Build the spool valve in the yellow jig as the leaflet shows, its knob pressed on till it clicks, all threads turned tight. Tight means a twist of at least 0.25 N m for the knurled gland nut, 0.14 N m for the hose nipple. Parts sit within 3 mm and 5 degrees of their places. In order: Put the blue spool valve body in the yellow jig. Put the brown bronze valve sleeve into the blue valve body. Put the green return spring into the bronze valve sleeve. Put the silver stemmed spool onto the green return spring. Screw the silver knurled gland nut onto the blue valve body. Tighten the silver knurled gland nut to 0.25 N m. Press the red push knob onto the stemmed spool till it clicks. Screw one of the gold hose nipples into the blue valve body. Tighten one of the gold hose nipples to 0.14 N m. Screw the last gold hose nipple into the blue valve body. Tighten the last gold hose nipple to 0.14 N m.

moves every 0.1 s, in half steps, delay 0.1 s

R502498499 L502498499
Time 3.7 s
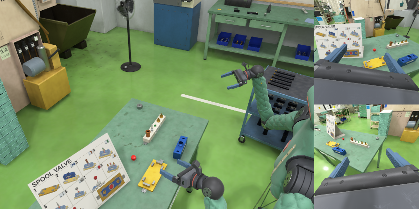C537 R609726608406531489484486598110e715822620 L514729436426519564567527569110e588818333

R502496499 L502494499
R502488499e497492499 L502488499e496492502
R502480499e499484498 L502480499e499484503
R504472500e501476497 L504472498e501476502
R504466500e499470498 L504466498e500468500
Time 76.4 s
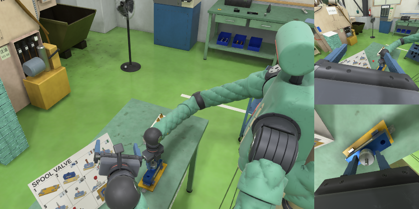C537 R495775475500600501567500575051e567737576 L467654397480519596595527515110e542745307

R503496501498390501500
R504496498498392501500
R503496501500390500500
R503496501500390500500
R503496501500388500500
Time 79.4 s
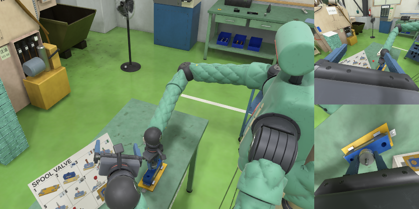C537 R495775475500600500428500431043e547695586 L467654397480519596595527515110e542745307

R503498501500606500500
R503498501500608500500
R503498501500604500500
R503498501500608500500
R503498501500606500500
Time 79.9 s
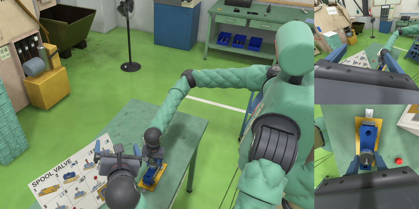C537 R495775475500600501405500532043e554710585 L467654397480519596595527515110e542745307

R503498501498604501500
R503498501498604501500
R503498501500608500500
R503498501500606500500e523560475
R503498501500606500500
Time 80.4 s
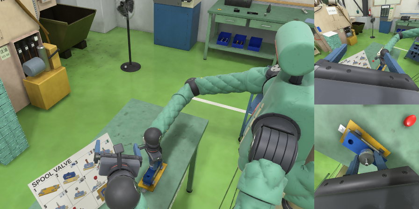C537 R495775475500600501476499597043e560724582 L467654397480519596595527515110e542745307

R503498501500606500500
R503498501498604501500
R502498499498604501500
R503498501500608500500
R502498499500606500500
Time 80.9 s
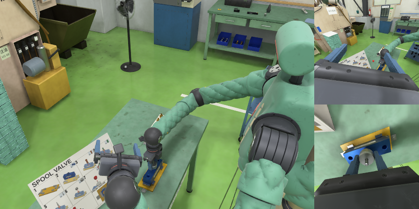C537 R495775475500600501568500574043e568739575 L467654397480519596595527515110e542745307

R502498499500608500500
R502498499498606501500
R503498501498598501500
R503498501500562500500
R503498501500522500500
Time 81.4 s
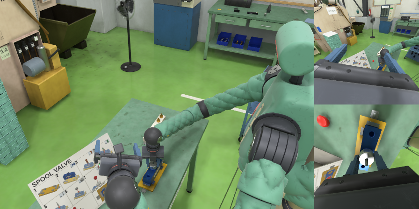C537 R495775475500600500600500495043e575752566 L467654397480519596595527515110e542745307

hold
hold
R503498501500500500510
R503498501500500500508
hold
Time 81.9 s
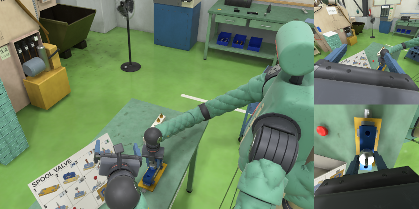C537 R495775475500600500599500485044e576753565 L467654397480519596595527515110e542745307

hold
R502496499500492500500
R502496499500454500500
R503498501500412500500
R504498503500394500500
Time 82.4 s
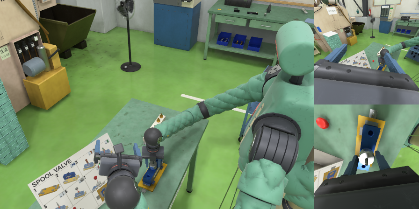C537 R495775474500600501600500508051e575751567 L467654397480519596595527515110e542745307

R503496501498390501500
R502496499498390501500
R503496501500390500500
R503496501500392500500
R503496501500390500500
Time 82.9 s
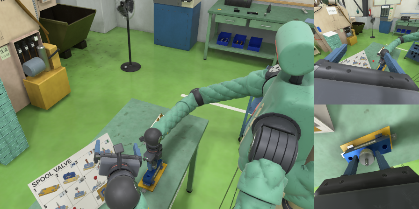C537 R495775475500600501545499589051e566734578 L467654397480519596595527515110e542745307

R503496501500388500500
R503496501497390499500
R503496501497390499500
R503496501500390500500
R503496501500390500500
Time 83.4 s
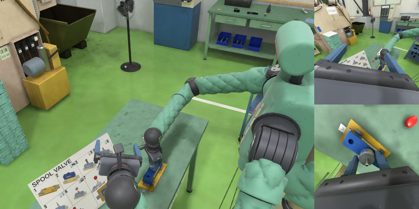C537 R495775475500600500445500584051e558719584 L467654397480519596595527515110e542745307

R503496501498392501500
R503496501498392501500
R503496501500392500500
R503498501500390500500
R503498501500390500500
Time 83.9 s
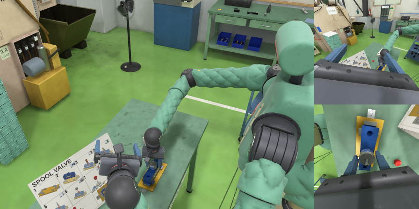C537 R495775475500600500401500486051e550702586 L467654397480519596595527515110e542745307

R503496501500392500500
R503496501500390500500
R502496499500390500500
R503496501500400500500
R503496501500434500500
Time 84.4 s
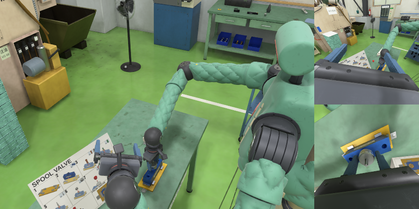C537 R495775475500600501458501409051e545690586 L467654397480519596595527515110e542745307

hold
hold
R504498503500500500486
hold
hold
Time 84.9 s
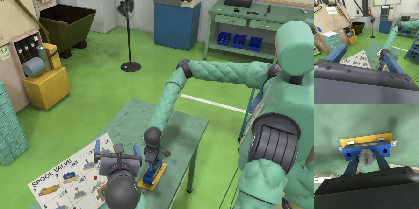C537 R495775475500600501469501405042e545689586 L467654397480519596595527515110e542745307

hold
R502498499500508500500
R502498499500546500500
R503498501500588500500
R503498501500608500500
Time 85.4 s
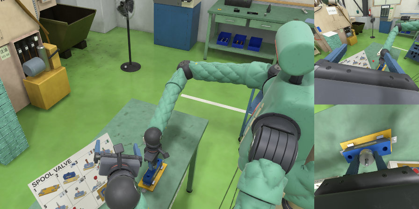C537 R495775475500600501447501415042e545690586 L467654397480519596595527515110e542745307

R503498501500610500500
R503498501500608500500
R503498501500610500500
R503498501500612500500
R503498501500612500500
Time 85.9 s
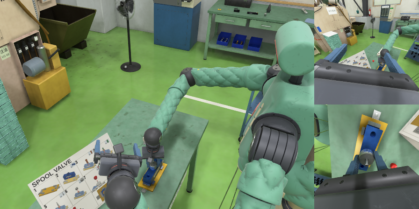C537 R495775475500600501400500502042e551703586 L467654397480519596595527515110e542745307

R503498501498610501500
R503498501498610501500
R503496501500608500500
R503496501500610500500
R504496500500610500500
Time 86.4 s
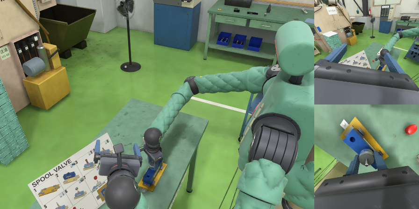C537 R495775475500600500460500592042e558719583 L467654397480519596595527515110e542745307

R504496500500610500500
R504496500500610500500
R503498501500612500500
R503498501500612500500
R504496500500612500500
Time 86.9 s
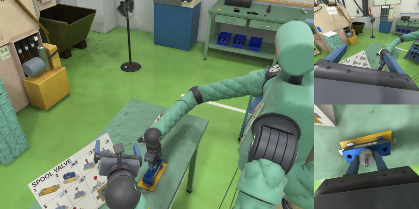C537 R495776475500600501550500587042e564731579 L467654397480519596595527515110e542745307

R504496498500610500500
R502496499498612501500e531568451
R502498499498610501500
R502498499500602500500
R502498499500564500500
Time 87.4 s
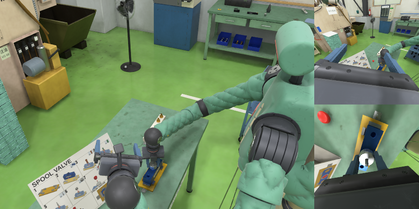C537 R495776475500600501600500492042e575752566 L468654397480519596595527515110e542745307

R502496499498522501500
hold
hold
R502496499500498500510
R502496499500498500509
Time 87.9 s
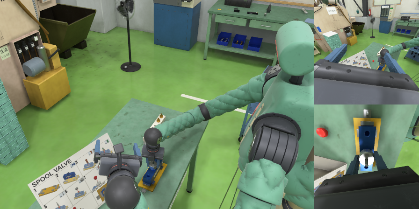C537 R495776475500600501598500482042e576753565 L467654397480519596595527515110e542745307

R502496499498500501500
hold
R503498501500492500500
R503498501500454500500
R503498501500412500500
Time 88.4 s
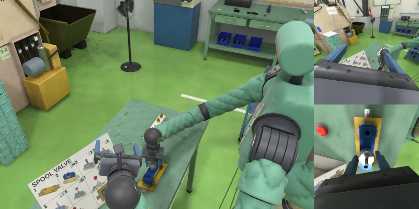C537 R495776474500600500599500489051e576753565 L467654397480519596595527515110e542745307

R504496503500394500500
R504496503500390500500
R503496501498388501500
R503496501498392501500
R503496501500392500500
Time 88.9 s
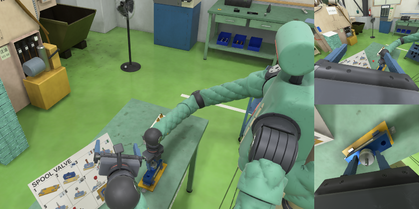C537 R495776475500600500564500577051e567738576 L467654397480519596595527515110e542745307

R503496501500390500500
R503496501500388500500
R503496501500390500500
R503496501500392500500
R503496501499390498500
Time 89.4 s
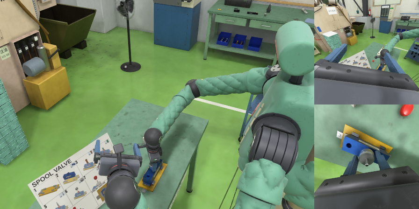C537 R495776475500600501466499594051e559722583 L467654397480519596595527515110e542745307

R503496501499392498500
R503496501498392501500
R503498501498388501500
R503498501500390500500
R503496501500390500500
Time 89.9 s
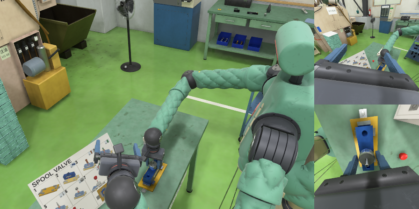C537 R495776475500600501400500509051e551704586 L467654397480519596595527515110e542745307

R502496499500392500500
R503496501500390500500
R503496501500392500500
R503496501497390499500
R503498501499400498500
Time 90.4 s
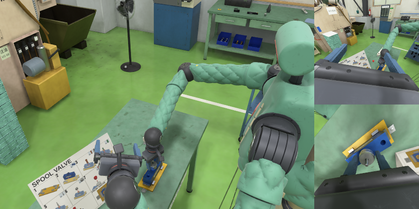C537 R495776475500600501433500426051e547694586 L467654397480519596595527515110e542745307

R503498501500436500500
hold
hold
R504496503500500500485
hold
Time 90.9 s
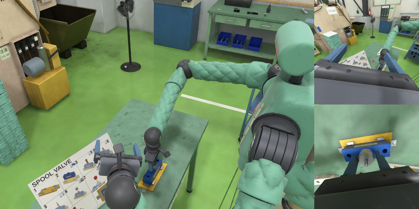C537 R495776475500600500466500406051e545689586 L467654397480519596595527515110e542745307

hold
hold
R502498499500508500500
R502498499500546500500
R502498499500586500500
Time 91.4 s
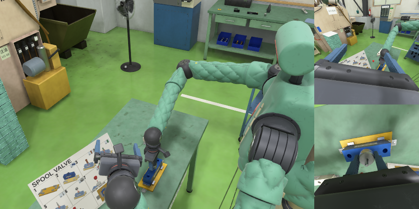C537 R495775475500600500453500412042e546691586 L467654397480519596595527515110e542745307

R503498501500606500500
R503498501500612500500
R503498501500610500500
R503498501500610500500
R503498501500610500500
